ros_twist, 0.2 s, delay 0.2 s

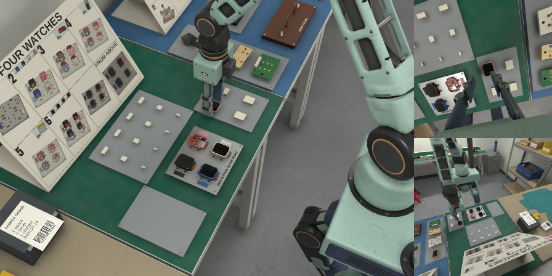R 480 -135 60, 0 0 -100, -1 -100 0, 44. Base. Camera 114 636 1114, 26 -51 -82, -90 -44 0

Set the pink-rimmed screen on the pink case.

twist: {linear: {x: 0.003, y: -0.009, z: -0.019}, angular: {x: 0.00, y: 0.00, z: 0.00}}
gripper: {position: 0.044}
cmd_vel: {linear: {x: 0.000, y: 0.000}, angular: {z: 0.00}}
